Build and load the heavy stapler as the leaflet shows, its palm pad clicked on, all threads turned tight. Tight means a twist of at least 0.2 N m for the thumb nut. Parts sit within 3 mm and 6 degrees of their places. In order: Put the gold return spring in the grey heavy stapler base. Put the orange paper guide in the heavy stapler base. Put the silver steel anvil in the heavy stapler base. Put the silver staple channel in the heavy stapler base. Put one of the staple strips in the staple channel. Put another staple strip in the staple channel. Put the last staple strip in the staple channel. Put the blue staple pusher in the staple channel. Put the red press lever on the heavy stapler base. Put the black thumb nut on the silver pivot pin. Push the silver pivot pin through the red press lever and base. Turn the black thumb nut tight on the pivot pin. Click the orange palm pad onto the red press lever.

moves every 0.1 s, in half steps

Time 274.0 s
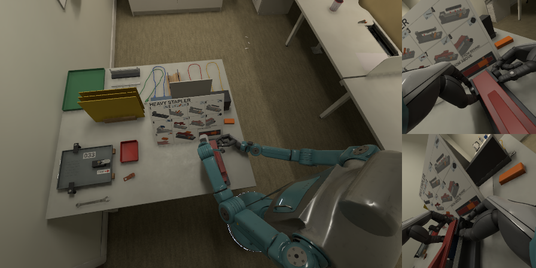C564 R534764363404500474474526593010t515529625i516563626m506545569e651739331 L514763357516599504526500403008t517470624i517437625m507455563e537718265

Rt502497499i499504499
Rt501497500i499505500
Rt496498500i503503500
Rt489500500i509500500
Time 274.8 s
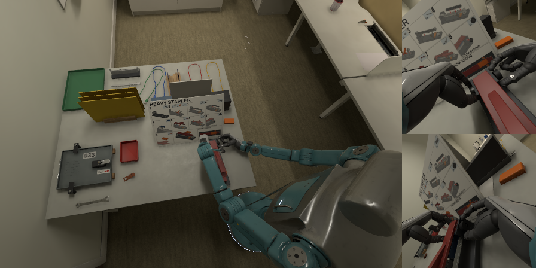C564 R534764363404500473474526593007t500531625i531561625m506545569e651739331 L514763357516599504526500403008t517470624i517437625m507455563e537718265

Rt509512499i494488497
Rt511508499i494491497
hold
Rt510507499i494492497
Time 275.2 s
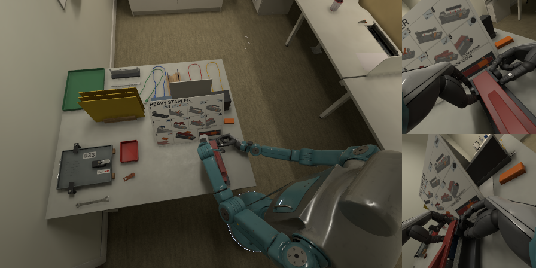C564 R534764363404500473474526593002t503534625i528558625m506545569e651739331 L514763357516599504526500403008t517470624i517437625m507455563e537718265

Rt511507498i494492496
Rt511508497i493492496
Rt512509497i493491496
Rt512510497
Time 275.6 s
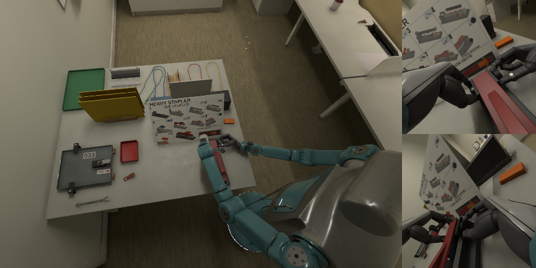C564 R534764363404500473474526593008t507530624i522562625m506545569e651739331 L514763357516599504526500403008t517470624i517437625m507455563e537718265

Rt511512497i495489497
Rt510513496 Lt504475490
Rt506501499i497500500
Rt504498499i499502499
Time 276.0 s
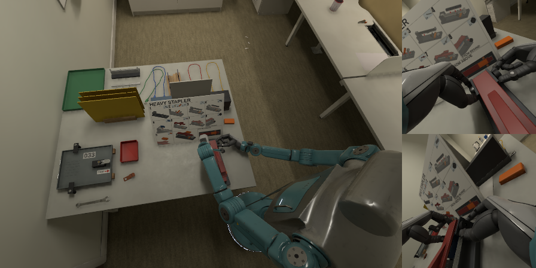C564 R534764363404500474475526593012t515528625i516563626m506545569e651739331 L514763357516599504526500403008t517469624i517437625m507455563e537718265

Rt502497499i499505499
Rt499498500i501504500
Rt492499500i507501500
Rt486503500i513497500
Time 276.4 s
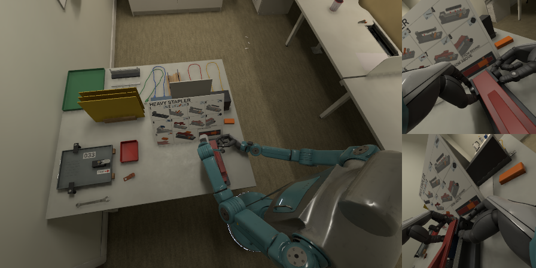C564 R534764363404500473474526593017t514525624i517567625m507545569e651739331 L514763357516599504526500403008t517469624i517437625m507455563e537718265

Rt485507500i514493500
Rt491508500i509492500
Rt499510500i501491499
Rt507512499i495489497
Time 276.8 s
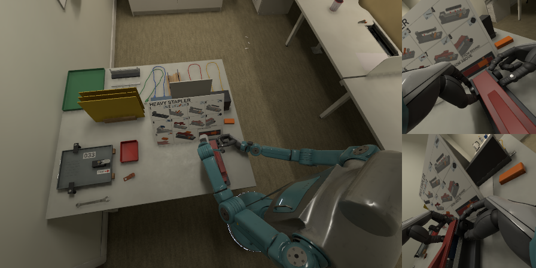C564 R534764363404500473474526593005t501533625i531559625m506545569e651739331 L514763357516599504526500403008t517469624i517437625m507455563e537718265

Rt509512498i493488496
Rt510507499i494491497
Rt510507499i494491497
Rt511507499i494491497
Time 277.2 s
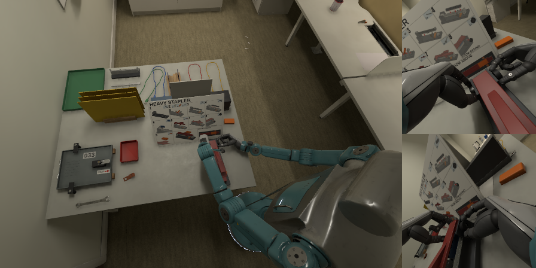C564 R534764363404500473474526593004t503533625i528559626m506545569e651739331 L514763357516599504526500403008t517469624i517437625m507455563e537718265

Rt511508498i493491496
Rt512509497i493491496
Rt511510497i493490496
Rt511511496i495489496
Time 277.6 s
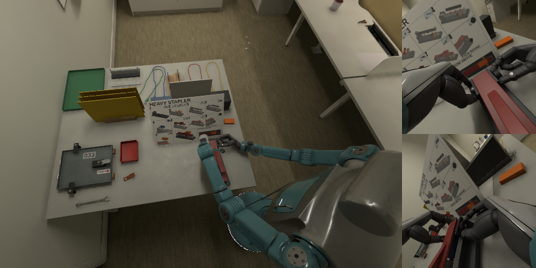C564 R534764363404500473474526593009t511529625i521562626m506545569e651739331 L514763357516599504526500403008t517469624i517437625m507455563e537718265

Rt509513496i496489496
hold
Rt502499499i498502500
Rt501496499i499505500
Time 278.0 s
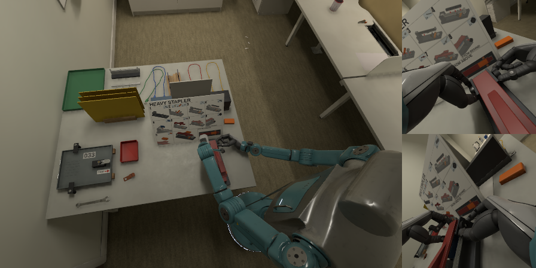C564 R534764363404500474474526593011t517528625i515563625m507545569e651739331 L514763357516599504526500403008t517469624i517437625m507455563e537718265

Rt500496500i500505500
Rt494498500i505503500
Rt488502500i511499500
Rt484506500i514495500
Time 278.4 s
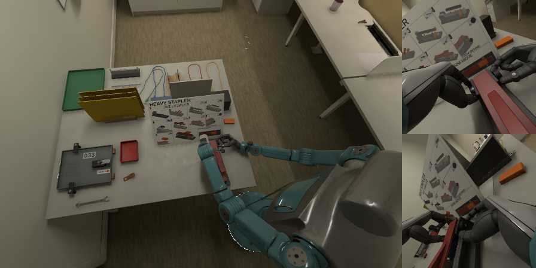C564 R534764363404500473474526593016t511525624i520567625m506545569e651739331 L514763357516599504526500403008t517469624i517437625m507455563e537718265

Rt488508500i511492500
R500500500t496509500i504492500
Rt504511499i497490498
Rt509512499i494488497
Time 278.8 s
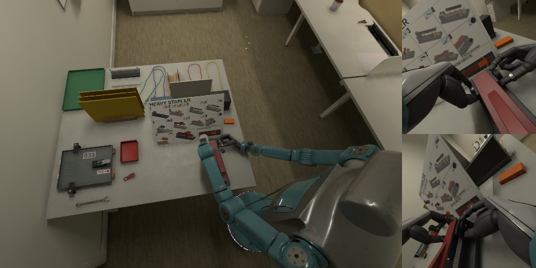C564 R534764363404500473474526593002t502535624i530558625m506545569e651739331 L514763357516599504526500403008t517469624i517437625m507455563e537718265

Rt510507499i494491497
hold
Rt510506499i494492497
Rt510507498i494492496
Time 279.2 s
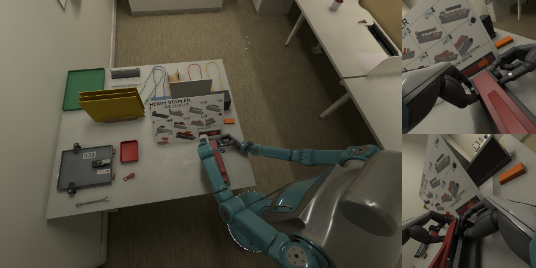C564 R534764363404500473474526593004t504534625i527559626m506545569e651739331 L514763357516599504526500403008t517469624i517437625m507455563e537718265

Rt511508497i494492496
Rt512509497i494491496
Rt512510496i495490496
Ri495489496
